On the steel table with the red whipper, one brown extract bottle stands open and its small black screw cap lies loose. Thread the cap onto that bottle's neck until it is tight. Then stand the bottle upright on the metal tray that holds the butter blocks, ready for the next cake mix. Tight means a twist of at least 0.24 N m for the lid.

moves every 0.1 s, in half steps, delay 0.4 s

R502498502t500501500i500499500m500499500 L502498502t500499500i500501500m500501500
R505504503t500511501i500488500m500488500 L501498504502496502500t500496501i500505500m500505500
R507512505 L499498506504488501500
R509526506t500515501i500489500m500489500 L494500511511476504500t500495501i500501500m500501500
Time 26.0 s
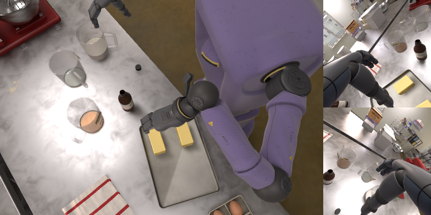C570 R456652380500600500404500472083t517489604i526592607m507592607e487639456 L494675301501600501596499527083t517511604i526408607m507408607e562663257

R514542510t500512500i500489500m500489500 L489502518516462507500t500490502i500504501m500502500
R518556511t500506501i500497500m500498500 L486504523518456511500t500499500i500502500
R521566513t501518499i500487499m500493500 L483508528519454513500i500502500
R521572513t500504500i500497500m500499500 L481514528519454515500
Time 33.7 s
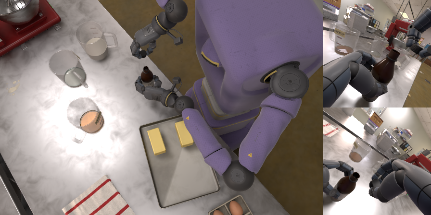C570 R480690370482598495405481473016t517523605i526555606m507555606e482652447 L481718361484543589598500517041t516487606i526431606m507431606e551692265

Rt502522493i500485494 L502496502
Rt502521493m500492497 Lt505462487
hold
R498502502t502520493i500486494
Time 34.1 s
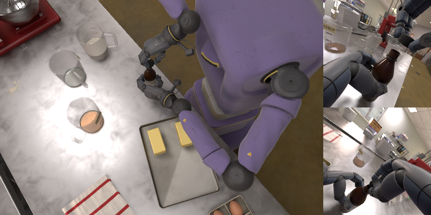C570 R484693364476597493407475474016t517523605i526555606m507555606e483651442 L482719362491543590599500510041t516487606i526431606m507431606e550691265

R494508503500500502500
R494512503
R498510502t502521493
R502508502i500485494
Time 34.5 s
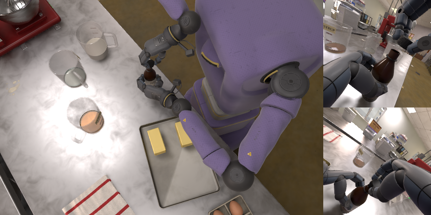C570 R484694364476597493407475474017t518523605i526555606m507555606e483651442 L482719362491543590599500510041t517487606i526431606m507431606e550691264

R502506502
R500504500 L502496502
R498502500
R496500501
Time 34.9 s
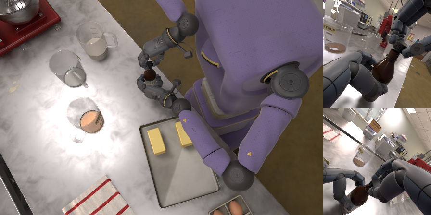C570 R483696364475597493407474474016t518523605i526555606m507555606e482652442 L482719362491543590599500510041t517487606i526431606m507431606e550691264

R496498501
R496498501500500498500
R496502501502500489500
R498504500505500481500
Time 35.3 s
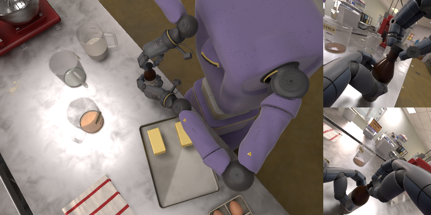C570 R482697364475597493407474474016t518523605i526555606m507555606e482653442 L482719362491543590599500510041t517487606i526431606m507431606e550691264

R498504500506500477500
R500504502506500477500
R500504502507500481500
R500504502504506487500
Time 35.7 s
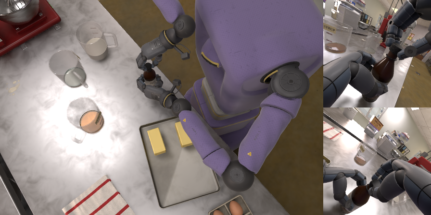C570 R481698364483598495405482473016t518523605i526555606m507555606e482654443 L482719362491543590599500510041t518487606i526431607m507431607e550691264

R502502502501518494500
R502500502502534498500
R502500502502550500500e516468454 Le500498500
R502500500500564500500t501521493i500486494e531436448
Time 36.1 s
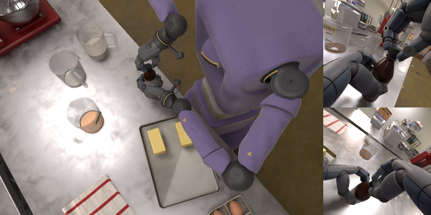C570 R481699364497600499404496474017t518523605i526555606m507555606e481655443 L482719362491543590599500510041t517487606i526431607m507431607e550691264

R502500502500574502500e545428433
R502500502500580500500e547442433
R500500502500584500500
R500498502500584500500e510528443
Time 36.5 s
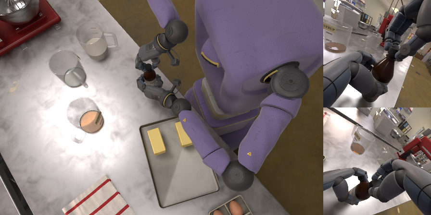C570 R481700364499600501401499510016t518523605i526555606m507555606e485648434 L482719362491543590599500510041t517487606i526431607m507431607e550691265

R501500504502582500500
R501502504502582500500e514524453
R501502504500582500500e525500457
R501500504500582500500e529492458
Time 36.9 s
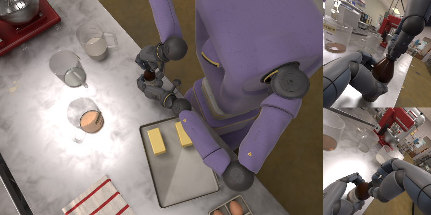C570 R481700363499600502425498567016t517523605i526555606m507555606e492643421 L482719362491543590599500510041t517487606i526431607m507431607e550691265

R501500504500582500500e528496462
R501500504500582500500e523502469
R501500504500582500500e516508475
R501500504500582500500e505516483
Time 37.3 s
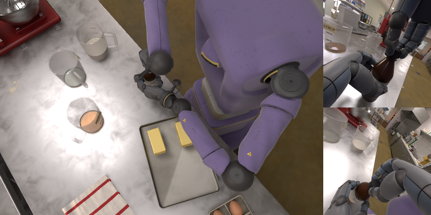C570 R481700364501600503479497598016t517523605i526555606m507555606e497644411 L482719362491543590599500510041t517487606i526431607m507431607e550691265

R501500504500582500500
R501502504500582500500e475532517
R501502506500582500500e457540534
R501502506500584498500e452540549
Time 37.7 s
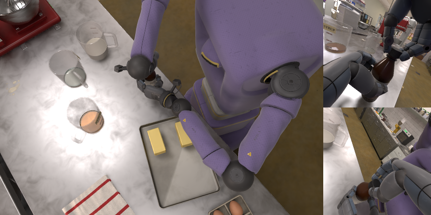C570 R481700364502600502533497594016t517523605i526555606m507555606e500644407 L482719362491543590599500510041t517487606i526431607m507431607e550691265

R501502506500584498500e450540562 Le498498500
R503502506500582500500e456528571
R503502506500582500500
R501502504498584500500e470504583
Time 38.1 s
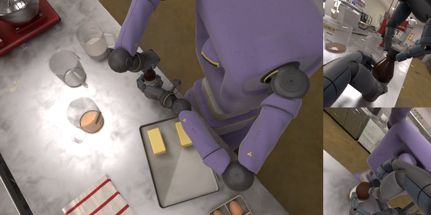C570 R481700364504600501586496551016t517523605i526555606m507555606e493651413 L482719362491543590599500510041t517487606i526431607m507431607e550691265

R501500504498584500500
R501502506500582500500
R503502504500582500500
R503500504500568500500
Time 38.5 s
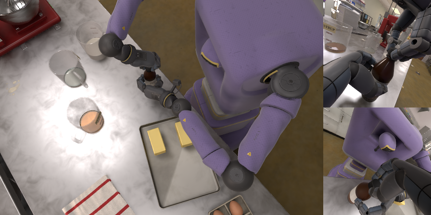C570 R481700364504600499599496490016t517523605i526555606m507555606e485653429 L482719362491543590599500510041t517487606i526431607m507431607e550691265

R503500504498542502500
R502500502498520502500
hold
hold
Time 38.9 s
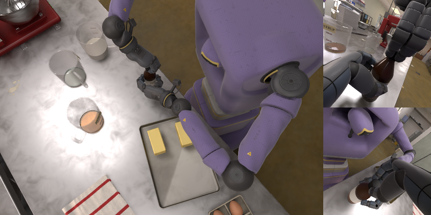C570 R481700364504600498577496437016t517523605i526555606m507555606e483648446 L482719362491543590599500510041t517487606i526431607m507431607e550691265

R501502504
hold
Rt501511497i500492497m500496499
R503500504t500499500i500499500m500499500
